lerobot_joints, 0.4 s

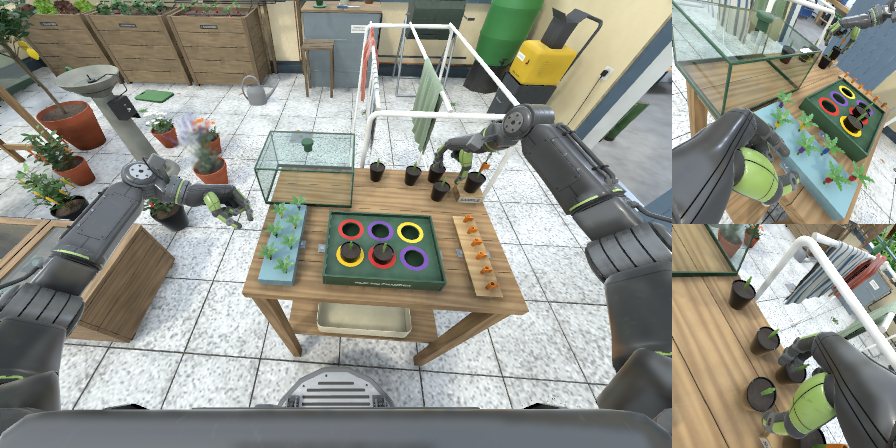R joints 65 43 -50 65 73 -65 -14, 639 -319 102, 0 0 -100, 90 44 -1, 60, tips 15 10 124, 24 84 125, 6 84 125, -10 40 66, -22 39 60. L joints 42 46 -34 71 114 -83 -5, 475 227 89, -55 -65 -53, -81 57 14, 10, tips 15 -29 124, 16 -64 125, 6 -43 75, -10 -40 66, -21 -39 60. Torso joints 427. Base. Head 0 52. Camera 99 0 549, 62 0 -78, 0 -100 0
{"right_j1.pos": 64.6, "right_j2.pos": 43.1, "right_j3.pos": -50.2, "right_j4.pos": 65.0, "right_j5.pos": 72.5, "right_j6.pos": -65.0, "right_j7.pos": -14.4, "right_grip.pos": 62, "right_thumb_x.pos": 14.5, "right_thumb_y.pos": 9.6, "right_thumb_z.pos": 124.3, "right_index_x.pos": 24.0, "right_index_y.pos": 84.3, "right_index_z.pos": 125.4, "right_middle_x.pos": 5.9, "right_middle_y.pos": 84.0, "right_middle_z.pos": 125.4, "right_ring_x.pos": -9.8, "right_ring_y.pos": 40.0, "right_ring_z.pos": 65.9, "right_little_x.pos": -21.7, "right_little_y.pos": 38.8, "right_little_z.pos": 59.7, "left_j1.pos": 42.1, "left_j2.pos": 46.5, "left_j3.pos": -34.3, "left_j4.pos": 71.0, "left_j5.pos": 113.8, "left_j6.pos": -82.5, "left_j7.pos": -5.2, "left_grip.pos": 10, "left_thumb_x.pos": 15.3, "left_thumb_y.pos": -28.9, "left_thumb_z.pos": 124.0, "left_index_x.pos": 15.6, "left_index_y.pos": -63.9, "left_index_z.pos": 124.9, "left_middle_x.pos": 6.1, "left_middle_y.pos": -43.4, "left_middle_z.pos": 74.6, "left_ring_x.pos": -9.8, "left_ring_y.pos": -40.1, "left_ring_z.pos": 65.9, "left_little_x.pos": -21.1, "left_little_y.pos": -38.6, "left_little_z.pos": 60.0, "t1.pos": 426.8, "forward.pos": 0.0, "left.pos": 0.0, "turn_left.pos": 0.0, "pan.pos": -0.1, "tilt.pos": 51.5}

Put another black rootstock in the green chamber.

{"right_j1.pos": 60.5, "right_j2.pos": 42.7, "right_j3.pos": -50.0, "right_j4.pos": 64.3, "right_j5.pos": 71.8, "right_j6.pos": -60.5, "right_j7.pos": -15.7, "right_grip.pos": 66, "right_thumb_x.pos": 14.6, "right_thumb_y.pos": 7.7, "right_thumb_z.pos": 124.3, "right_index_x.pos": 24.0, "right_index_y.pos": 86.0, "right_index_z.pos": 125.4, "right_middle_x.pos": 6.8, "right_middle_y.pos": 86.6, "right_middle_z.pos": 125.4, "right_ring_x.pos": -9.9, "right_ring_y.pos": 40.1, "right_ring_z.pos": 65.5, "right_little_x.pos": -21.5, "right_little_y.pos": 38.7, "right_little_z.pos": 59.7, "left_j1.pos": 42.1, "left_j2.pos": 46.4, "left_j3.pos": -34.3, "left_j4.pos": 70.9, "left_j5.pos": 113.8, "left_j6.pos": -82.6, "left_j7.pos": -5.2, "left_grip.pos": 11, "left_thumb_x.pos": 15.2, "left_thumb_y.pos": -29.4, "left_thumb_z.pos": 123.9, "left_index_x.pos": 15.4, "left_index_y.pos": -64.3, "left_index_z.pos": 124.9, "left_middle_x.pos": 6.4, "left_middle_y.pos": -43.6, "left_middle_z.pos": 74.7, "left_ring_x.pos": -10.1, "left_ring_y.pos": -40.3, "left_ring_z.pos": 66.5, "left_little_x.pos": -21.3, "left_little_y.pos": -38.7, "left_little_z.pos": 59.8, "t1.pos": 426.7, "forward.pos": 0.1, "left.pos": 0.0, "turn_left.pos": 0.0, "pan.pos": 0.0, "tilt.pos": 51.5}
